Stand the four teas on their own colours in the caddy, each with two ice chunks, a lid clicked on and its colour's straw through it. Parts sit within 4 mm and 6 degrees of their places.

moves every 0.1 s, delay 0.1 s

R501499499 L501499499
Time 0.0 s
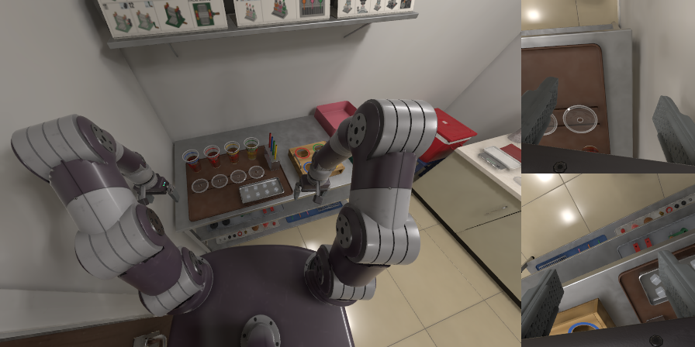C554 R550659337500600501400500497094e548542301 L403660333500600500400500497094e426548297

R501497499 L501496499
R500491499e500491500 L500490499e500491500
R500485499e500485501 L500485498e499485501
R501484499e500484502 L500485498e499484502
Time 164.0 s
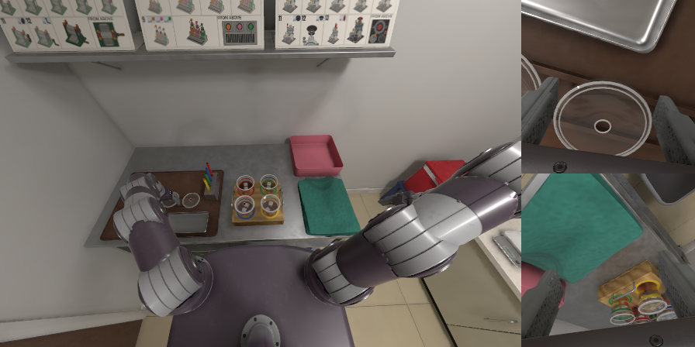C554 R614656316469593518450500413094e591551284 L373723359500600500401500484092e405618318

L542476488500503500500
L548477486500503499500
L550478485500503499500
L550478485
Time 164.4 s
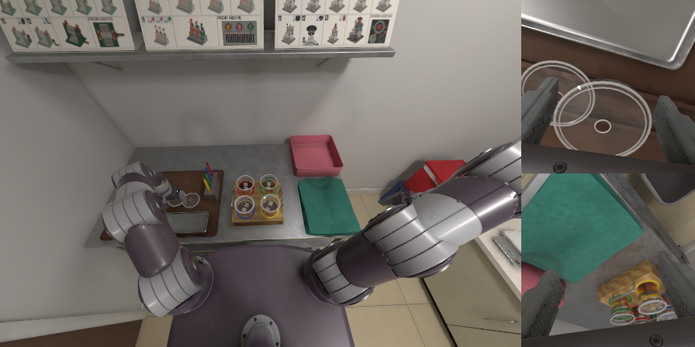C554 R614656316469593518450500413094e591551285 L389712355499600502401499487092e413599319

L551479486499503498500
L551479485500503498500
L551478485500503499500
L551478485500503499500
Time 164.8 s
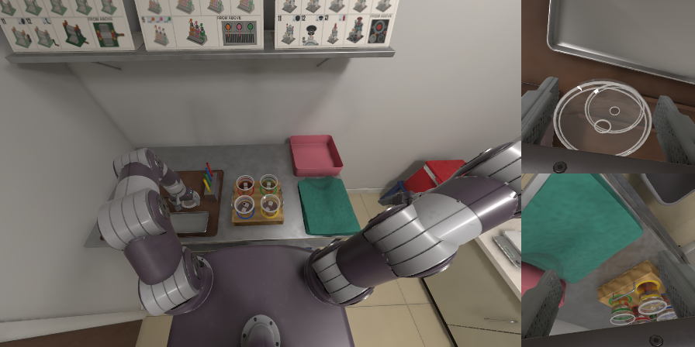C554 R614656316469593518450500413094e591551285 L410703349499600502400499491092e425585317

L552479487500503499500
L552481490500503499500
L553483495500503499500
L554486500500503498500
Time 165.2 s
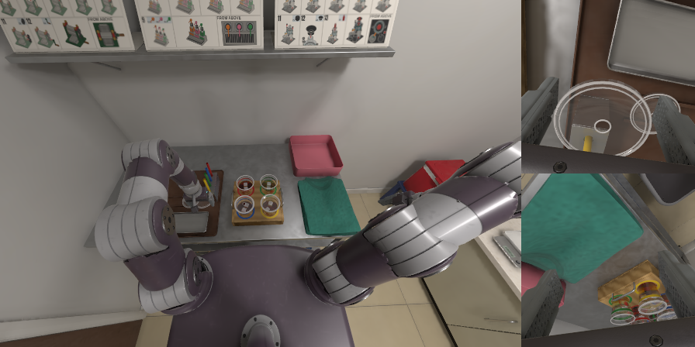C554 R614656316469593518450500413094e591551285 L432695344499600503400499495092e439574314

L554488506500503498500
L554491511500503499500
L554493516501503499500
L553496519501503498500
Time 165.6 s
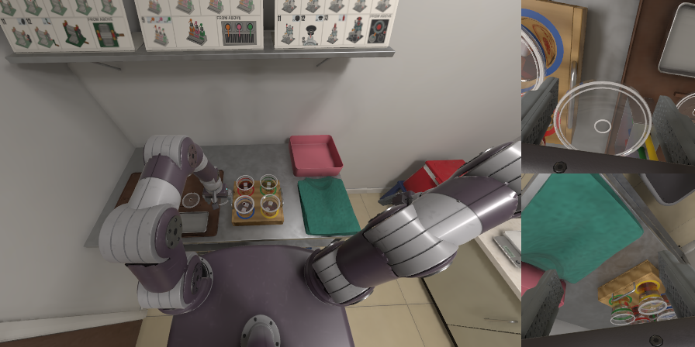C554 R614656316469593518450500413094e591551285 L455690346499600503400499499092e454570313

L552497521501503498500
L552497522501503499500
L551497522501503499500
L551497522501503499500
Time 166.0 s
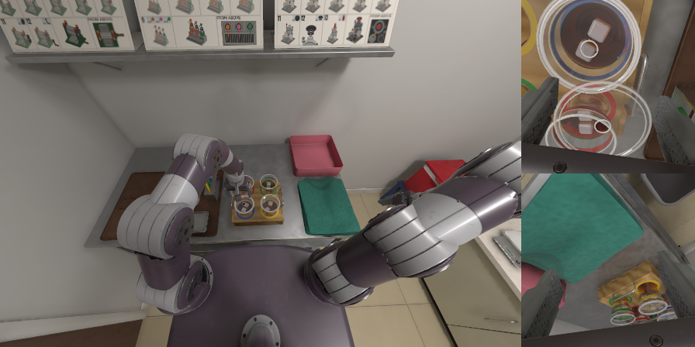C554 R614656316469593518450500413094e590551285 L477688355499600504400499503092e467573316

L551497522501503499500
L550497522501503499500
L546499520501503499500
L539502516
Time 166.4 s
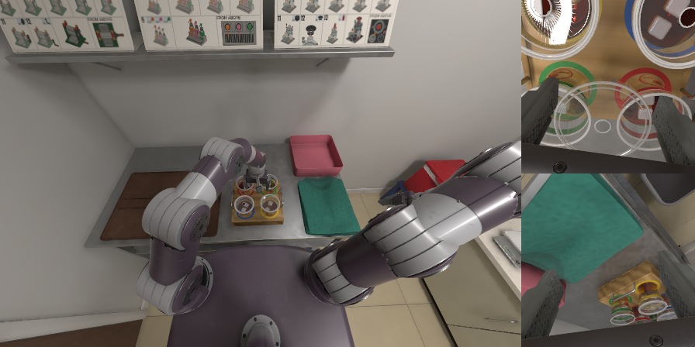C554 R614656316469593518450500413094e590551285 L496688364499600504400499507092e478579319

L526509510501501499500
L513515505501501499500
L505512502
hold
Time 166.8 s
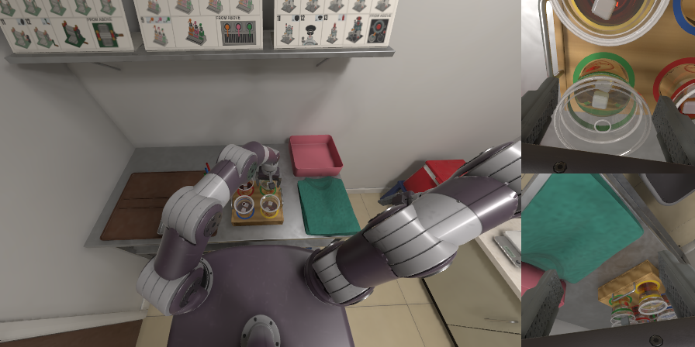C554 R613656316469593518450500413094e590551284 L510691370500600505400499509092e485588321

hold
hold
hold
hold
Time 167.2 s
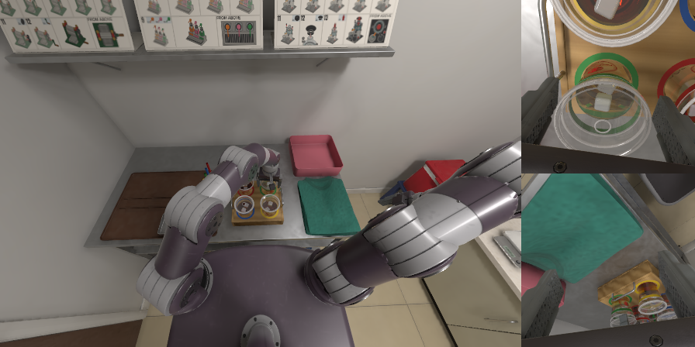C554 R614656316469593518450500413094e590551285 L511693370500600505400500510092e485589321

L498499499
hold
hold
hold
L499501498
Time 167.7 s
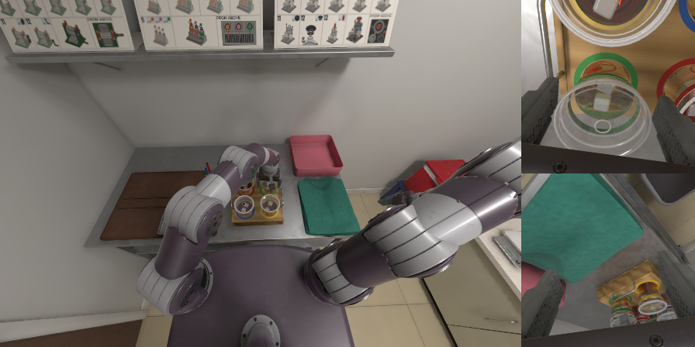C554 R614656316469593518450500413094e590551285 L511693370500600505400500510092e485589321

L499504498
L499504499
L499502500499500500500
L498500500498500500500
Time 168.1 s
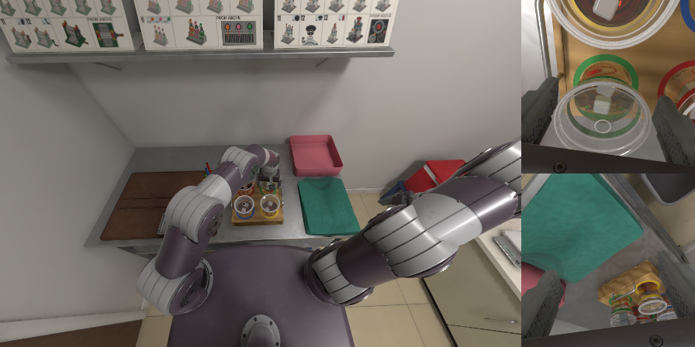C554 R614656316469593518450500413094e590551285 L511694370500600505400500510092e485590322

L498500499497500500510
hold
hold
hold
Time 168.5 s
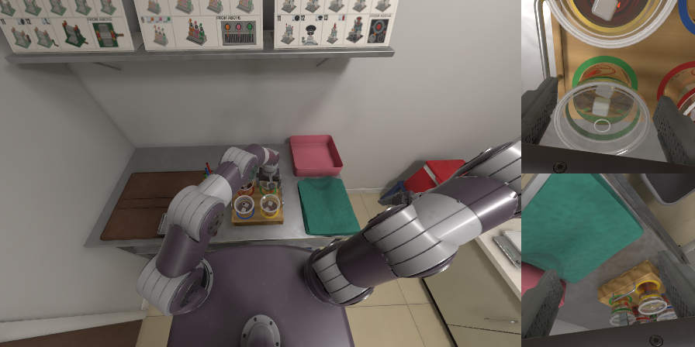C554 R614656316469593518450500413094e590551284 L510694370500600502400500510094e485591323

hold
hold
L499501498
L499502496
L499503495
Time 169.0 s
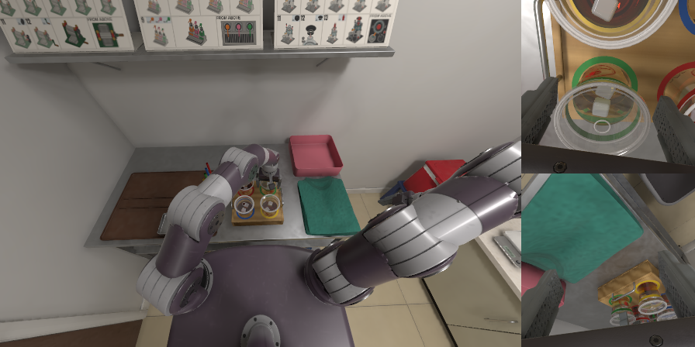C554 R614656316469593518450500413094e590551285 L510695370500600502400500509094e485592323

L499502495
L499501494
L498499493
L498499494
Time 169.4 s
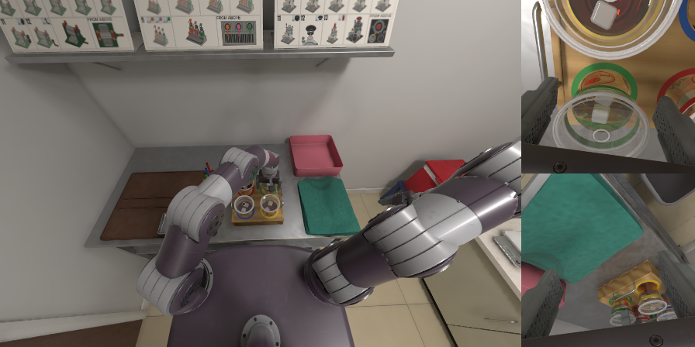C554 R614656316469593518450500413094e590551285 L510696368500600502400500509094e485591322

hold
hold
hold
L499490500
L499482501
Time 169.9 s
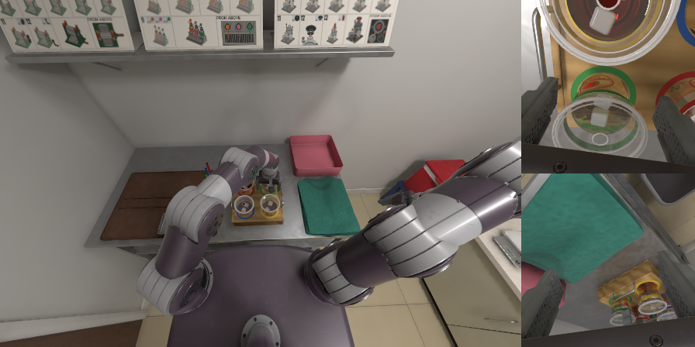C554 R614656316469593518450500413094e590551285 L510696367500600502400500510094e485591322

L500484509499500500500
L501492517499500500466
L501499521499500500500
L501503521499500500500
